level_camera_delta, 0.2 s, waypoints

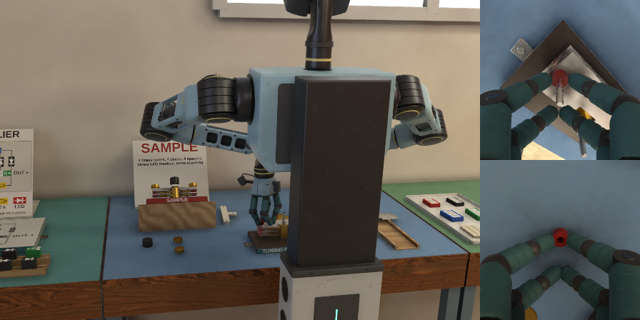R 285 650 1679, -8 100 -4, 44 0 -90, 10, tips 18 -12 130, 19 14 130, -19 7 128, -19 -6 128. L 89 595 1510, 7 100 -5, 56 0 83, 15, tips 19 15 131, 19 -15 131, -19 -9 129, -19 7 128. Base. Camera 666, 0 26 96, 100 -2 0

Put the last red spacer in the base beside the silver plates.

R500498500500500500490t500507498i500488496m500493497r500506497 L499491500500500500518t500510500i500491500m500488502r500514502 B500500500
